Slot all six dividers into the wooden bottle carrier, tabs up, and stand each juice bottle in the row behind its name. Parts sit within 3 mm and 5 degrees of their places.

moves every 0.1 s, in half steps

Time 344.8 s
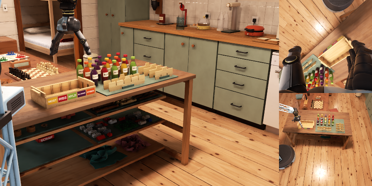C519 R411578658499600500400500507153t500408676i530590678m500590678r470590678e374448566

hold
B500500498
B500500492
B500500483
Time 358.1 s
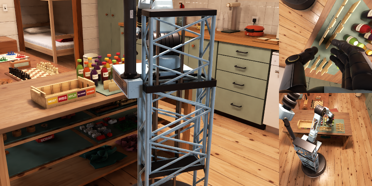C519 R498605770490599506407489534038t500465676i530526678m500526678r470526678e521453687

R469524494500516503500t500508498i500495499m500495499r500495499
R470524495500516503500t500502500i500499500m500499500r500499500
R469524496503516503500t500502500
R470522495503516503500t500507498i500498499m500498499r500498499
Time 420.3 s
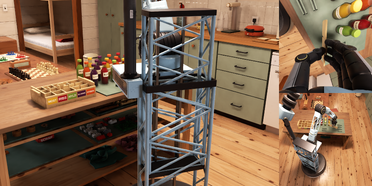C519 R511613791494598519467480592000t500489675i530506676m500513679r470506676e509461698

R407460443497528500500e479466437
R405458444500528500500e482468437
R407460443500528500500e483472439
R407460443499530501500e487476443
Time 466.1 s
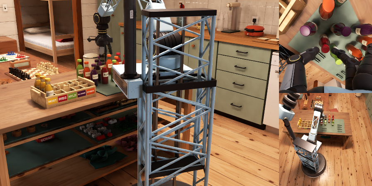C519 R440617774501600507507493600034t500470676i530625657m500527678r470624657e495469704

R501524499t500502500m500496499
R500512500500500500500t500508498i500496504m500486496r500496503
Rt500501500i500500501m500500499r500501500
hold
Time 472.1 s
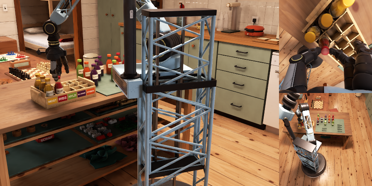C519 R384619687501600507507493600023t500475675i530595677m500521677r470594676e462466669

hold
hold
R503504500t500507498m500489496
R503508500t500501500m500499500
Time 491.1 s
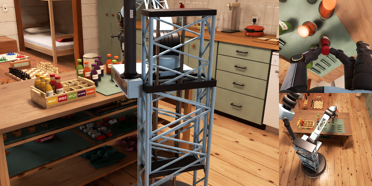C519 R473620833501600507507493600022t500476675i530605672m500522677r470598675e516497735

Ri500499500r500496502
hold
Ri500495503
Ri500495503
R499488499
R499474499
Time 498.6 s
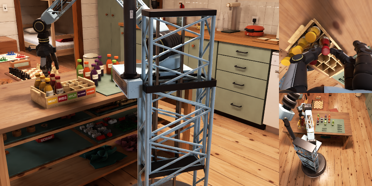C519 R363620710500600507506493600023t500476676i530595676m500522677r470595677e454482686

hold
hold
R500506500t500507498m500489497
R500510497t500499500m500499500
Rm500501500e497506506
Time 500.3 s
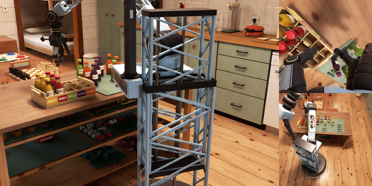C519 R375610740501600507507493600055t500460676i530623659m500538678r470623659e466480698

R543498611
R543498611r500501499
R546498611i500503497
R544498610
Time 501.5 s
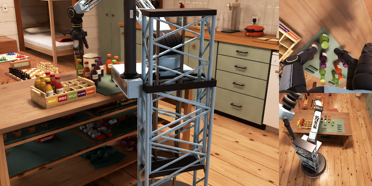C519 R396609793501600507507493600056t500460676i530622660m500538678r470623659e477495720

hold
R499512499t500502500m500499500r500502498
R499528499t500505500m500495500
R499542499t500508500m500492500
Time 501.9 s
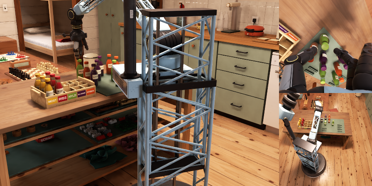C519 R395613793501600507507493600051t500462676i530621660m500536678r470622659e476496721

R500544500t500511500m500489500
R500536500t500512500m500489500
R500526500t500512500m500489500
R500512500t500503499i500503497m500496499r500502498
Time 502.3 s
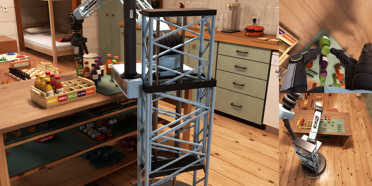C519 R395620793501600507507493600027t500474676i530621660m500524678r470622659e475499722

Rt500509497i500501499m500486496r500499500
Rt500514495i500497502m500477491r500496503
Rt500519493i500494505m500471488r500493505
Rt500519493i500493505r500494505
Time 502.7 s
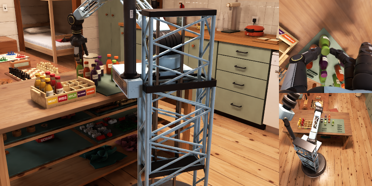C519 R395620793501600507507493600023t500476675i530614666m500521677r470612667e475499722

Rt500520493i500495504m500472488r500496503
Rt500519493i500496503r500498501
Ri500495503m500473489r500498501
hold
R501496499t500517494i500498501m500474489r500495503
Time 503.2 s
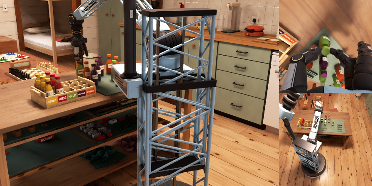C519 R395620793501600507507493600022t500476675i530606671m500522677r470608670e475499722

R501482499i500496502r500494503
R500462497t500516494i500495503m500475490
R500432492r500496502
R500408480i500496502m500476490r500495503e522456476
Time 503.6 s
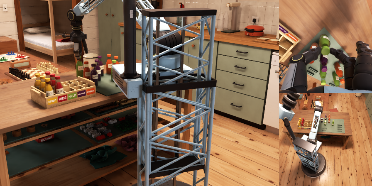C519 R395614792501600507507493600023t500476675i530603673m500522677r470602673e476495720

R501392469t500516494r500494503
R501392458r500496502
R499404441t500515494i500497501
R499420424m500477491r500498500
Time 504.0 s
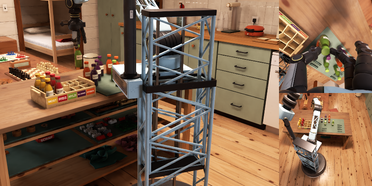C519 R395591782500600508507492599023t500476675i530599675m500522677r470597676e481483712

R501450405
R502478393i500497501r500498501
R500496384e515450447
R500498384
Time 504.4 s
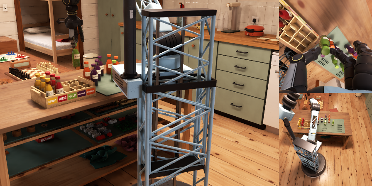C519 R395587760501600508507492599023t500476675i530595676m500522677r470595676e484471700

R503498384
R501498383
R500498381
R500498384
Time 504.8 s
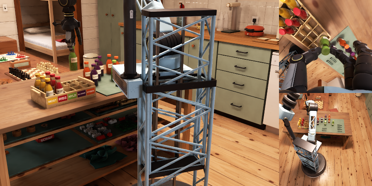C519 R395587736501600508507492599023t500476675i530595676m500522677r470595677e486462688

R501498385
R501498385e511472454
R501498383
R501500385
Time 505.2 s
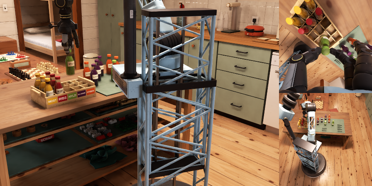C519 R396587712501600508507492599023t500476675i530595676m500522677r470595677e488456677

R501516394
R501532411
R501548446
R499546479
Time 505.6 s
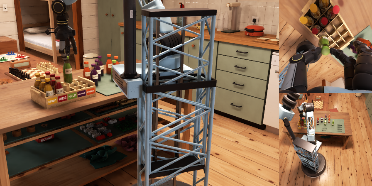C519 R396595697501600508507492599023t500476675i530595676m500522677r470595677e485455671

R500530497
R501510501499500501500
hold
hold
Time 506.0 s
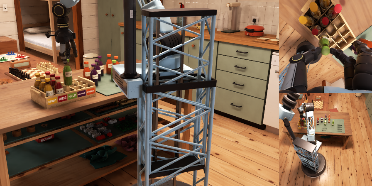C519 R396597697501600507507493599023t500476675i530595676m500522677r470595677e484456672

R500508500
R499522501
R500536503
R501546501
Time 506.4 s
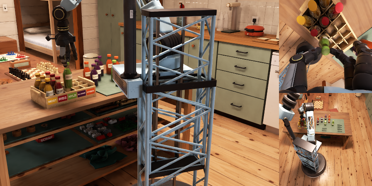C519 R396603697501600507507493600023t500476675i530595676m500522677r470595677e481457674

R501552499
R499552499
R500548500e475522521
R501542501
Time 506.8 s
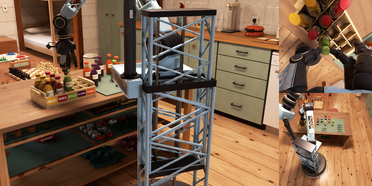C519 R395614697501600507507493600023t500476675i530595676m500522677r470595677e476462677

R503532500
R501522499
R501514499
R500508500
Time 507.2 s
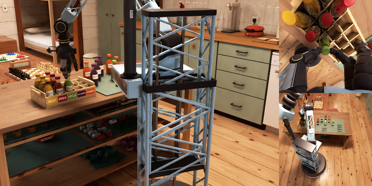C519 R396619697501600507507493600023t500476675i530595676m500522677r470595677e473464679

hold
R500498500
hold
hold
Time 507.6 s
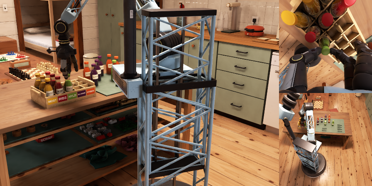C519 R396619697501600507507493600023t500476675i530595676m500522677r470595677e472465679

R501506499t500507498m500488496
R501510499t500499500m500499500
Rm500501500
R501506501t500499500
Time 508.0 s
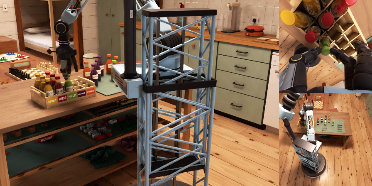C519 R396620697501600507507493599026t500475675i530595676m500524678r470595677e472465679

Rt500499500m500501500
R501496501t500499500
R501476501t500495500i500502499m500505500r500502499
R505454509t500490500i500515492m500509500r500515491
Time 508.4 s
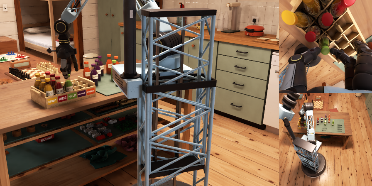C519 R396618697501600507507493599031t500472675i530596676m500526678r470596676e473464679

R522446532t500486500i500520489m500512500r500522487
R540454559i500520488m500510500r500523485
R555474583t500493500i500516489r500516488
R563490592i500511491r500510492
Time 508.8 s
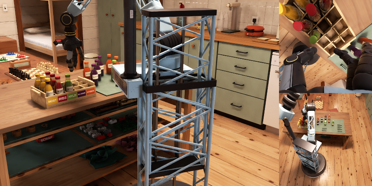C519 R404610710500600507507493600054t500460675i530619662m500537678r470620661e482460680

R564498596e544500538
R564498596
R566498598i500502498r500501499
R563498595
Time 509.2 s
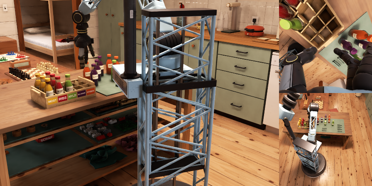C519 R417610730500600507507493600055t500460675i530624657m500538678r470624657e491460687

R563500595
R566500595
R567500596
R564498596e540512539
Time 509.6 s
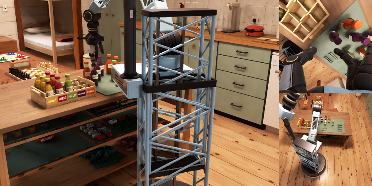C519 R429609747500600507507493600055t500460675i530624657m500538678r470624657e498461694

R564500596
R564498596
R564498593
R563498595
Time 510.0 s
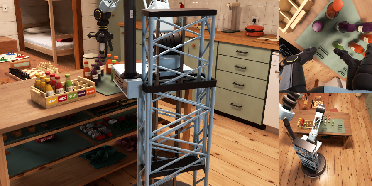C519 R443609769500600507507493600055t500460675i530624657m500538678r470624657e506465702

R562500593
R559500588
R549500572e529520530
R536498552e522516523
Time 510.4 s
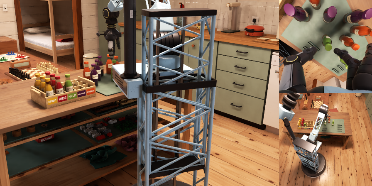C519 R454609786500600507507493600055t500460675i530624657m500538678r470624657e513469710

R519500526e511508512
R505498509
hold
R500500500
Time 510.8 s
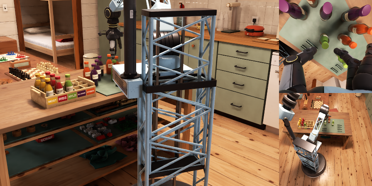C519 R456609788500600507507493600055t500460675i530624657m500538678r470624657e514470711

R500502500t500501500m500499500
R500514500t500505500m500495500
R500528500t500508500m500492500
R500540500t500511500m500489500
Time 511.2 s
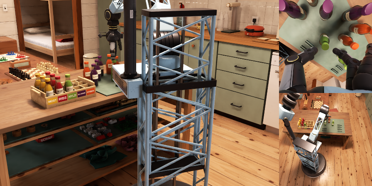C519 R456612788500600507507493600048t500463675i530624657m500534678r470624657e514471713

R499542501t500511500m500489500
R500536500t500511500m500489500
R501526501t500502500m500496499
Rt500508498i500495504m500487496r500495504
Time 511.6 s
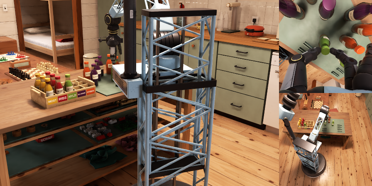C519 R456620788500600507507493600027t500473675i530624657m500523678r470624657e512474716

R500504500t500513495i500493506m500478491r500493506
Rt500519493i500493506m500472488r500493506
Ri500492506r500492506
Rt500520493i500492506m500472488r500492506
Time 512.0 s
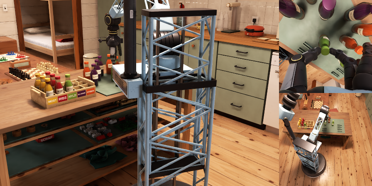C519 R456620788500600507507493600022t500475675i530617663m500521677r470617663e512475716

Ri500492506r500492506
Rt500519493i500492505r500492505
Ri500492505r500492505
Rt500518493i500492505m500472488r500492505
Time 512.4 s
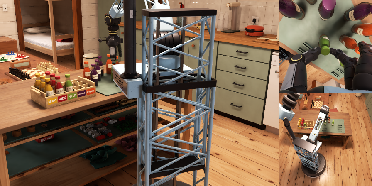C519 R456620788500600507507493600022t500476675i530607670m500521677r470607670e512475716

R500496500i500492505m500473488r500492505
R499482499i500492504m500473489r500492504
R497464497
R489436486
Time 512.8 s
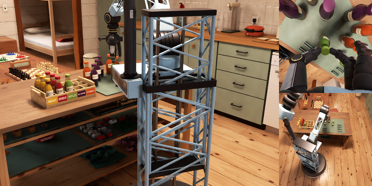C519 R455615788500600507507493600022t500476675i530597675m500521677r470597675e512473714

R478416474t500517494i500497501r500497501e507462458
R464406460e503456448
R456408448m500474489e497458445
R450412442t500517494m500475490
